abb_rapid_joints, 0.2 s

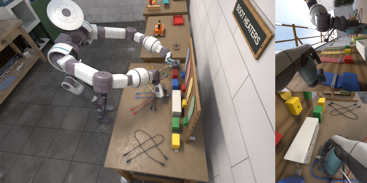R joints 124 34 -123 86 -108 65 -12, 883 -227 33, 45 33 -83, -9 -91 -41, 0, tips 24 45 133, 30 71 136, 9 56 78. L joints 97 26 -79 65 22 37 -5, 978 -73 255, 81 -59 -7, 45 68 -57, 10, tips 24 -36 133, 26 -80 135, 8 -54 93. Torso joints 443. Base. Camera 864 -1039 1127, -17 60 -78, 98 13 -11
T_ROB_R: MoveAbsJ [124.3,34.2,-122.7,86.0,-108.2,65.2,-11.7], vmax, fine, tool0;
T_ROB_R: g_MoveTo 0.0;
T_ROB_R: Set_thumb [24.2,45.3,133.2];
T_ROB_R: Set_index [29.6,70.7,135.8];
T_ROB_R: Set_middle [8.6,56.3,78.4];
T_ROB_L: MoveAbsJ [96.7,25.9,-78.8,64.8,21.6,36.7,-4.6], vmax, fine, tool0;
T_ROB_L: g_MoveTo 10.2;
T_ROB_L: Set_thumb [24.3,-36.4,133.2];
T_ROB_L: Set_index [26.2,-79.8,135.0];
T_ROB_L: Set_middle [8.2,-54.2,93.5];
Set_torso [442.8];
Set_base [0.0,0.0,0.0];

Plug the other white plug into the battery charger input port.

T_ROB_R: MoveAbsJ [123.1,33.5,-122.6,84.3,-108.7,64.4,-11.4], vmax, fine, tool0;
T_ROB_R: Set_thumb [26.1,56.8,127.7];
T_ROB_R: Set_index [30.1,58.8,129.2];
T_ROB_R: Set_middle [8.6,56.3,78.3];
T_ROB_L: MoveAbsJ [96.5,25.1,-78.5,64.6,21.5,36.2,-4.9], vmax, fine, tool0;
T_ROB_L: g_MoveTo 9.7;
T_ROB_L: Set_thumb [24.2,-36.4,132.9];
T_ROB_L: Set_index [26.2,-79.9,135.0];
T_ROB_L: Set_middle [8.2,-53.9,93.1];
Set_base [-0.1,-0.1,0.0];
